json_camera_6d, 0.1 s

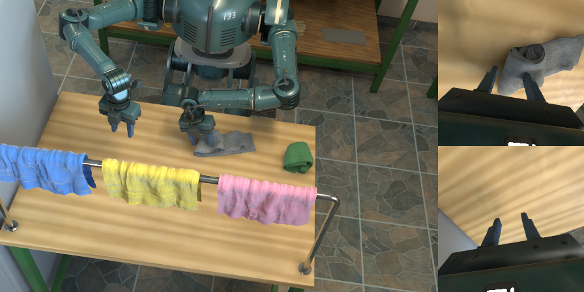R -290 -48 1537, -7 61 79, 93 33 -17, 43. L -57 -13 1761, 17 65 74, 95 9 -29, 55. Base. Camera 2210, 7 -61 -79
{"right": {"position": [-0.290, -0.048, 1.537], "rotation": [0.364, -0.721, 0.589, 0.929, 0.326, -0.174], "gripper": 0.043}, "left": {"position": [-0.057, -0.013, 1.761], "rotation": [0.259, -0.756, 0.601, 0.951, 0.092, -0.294], "gripper": 0.055}, "base": [0.000, 0.000, 0.000]}

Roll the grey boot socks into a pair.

{"right": {"position": [-0.290, -0.048, 1.537], "rotation": [0.364, -0.722, 0.589, 0.929, 0.326, -0.174], "gripper": 0.043}, "left": {"position": [-0.055, -0.011, 1.762], "rotation": [0.259, -0.756, 0.601, 0.951, 0.089, -0.297], "gripper": 0.049}, "base": [0.000, 0.000, 0.000]}
